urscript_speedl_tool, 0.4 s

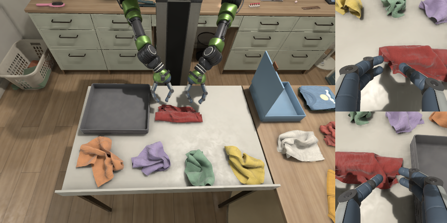R -3 787 599, 2 73 -68, -99 -9 -13, 30, tips 0 -24 145, 12 23 146, -12 23 147. L 171 785 593, 1 73 -68, -100 6 5, 29, tips 0 24 145, 12 -23 147, -12 -23 147. Base. Camera 868, 3 83 55, 100 -3 0

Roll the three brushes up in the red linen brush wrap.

speedl(in_tool([0.004, 0.001, -0.004, 0.01, -0.06, -0.04]), a=5) # right
rq_move(193) # right
set_thumb([0.000, 0.000, 0.000]) # right
set_index([0.000, 0.000, 0.000]) # right
set_middle([0.000, 0.000, 0.000]) # right
speedl(in_tool([0.004, -0.001, -0.004, 0.01, -0.07, 0.06]), a=5) # left
rq_move(195) # left
set_thumb([0.000, 0.000, 0.000]) # left
set_index([0.000, 0.000, 0.000]) # left
set_middle([0.000, 0.000, 0.000]) # left
set_base([0.000, 0.000, 0.000])
